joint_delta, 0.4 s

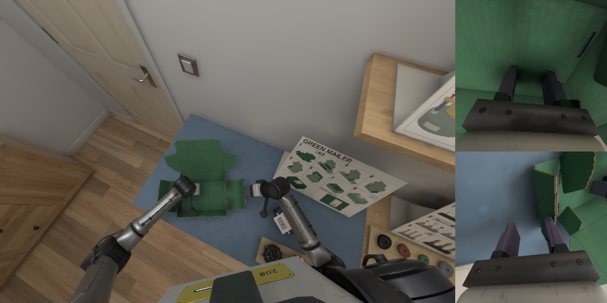R joints -20 12 -11 119 33 -84 25, 273 -142 84, 8 47 -88, 15 86 48, 45. L joints 16 30 -59 98 29 -81 45, 346 150 15, 0 0 -100, 17 99 0, 45. Torso joints 629. Base. Head -12 69. Camera 215 -11 852, 36 -7 -93, -20 -98 0

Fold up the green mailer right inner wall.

R502467500493555524479519 L494496495485494513500501 T499 B500500500
